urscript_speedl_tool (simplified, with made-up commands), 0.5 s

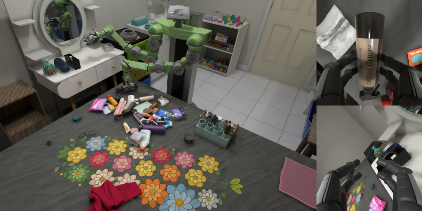R -612 699 1789, -72 17 -67, -37 72 58, 40, tips 18 -28 147, 18 28 146, -18 28 147, -18 -28 147. L -264 1119 1694, 0 100 0, 39 0 -92, 46, tips 19 30 146, 18 -32 146, -18 -32 146, -18 30 146. Base. Camera 1163, 2 62 79, 100 -3 0

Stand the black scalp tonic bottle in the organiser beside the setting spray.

right: speedl(in_tool([0.000, 0.000, 0.000, 0.00, 0.00, 0.00]), a=5)
right: rq_move(173)
right: set_thumb([0.000, 0.000, 0.000])
right: set_index([0.000, 0.000, 0.000])
right: set_middle([0.000, 0.000, 0.000])
right: set_ring([0.000, 0.000, 0.000])
left: speedl(in_tool([-0.021, 0.119, -0.138, -0.17, -0.10, -0.34]), a=5)
left: rq_move(192)
left: set_thumb([0.000, 0.000, 0.000])
left: set_index([0.000, 0.000, 0.000])
left: set_middle([0.000, 0.000, 0.000])
left: set_ring([0.000, 0.000, 0.000])
set_base([0.000, 0.000, 0.000])
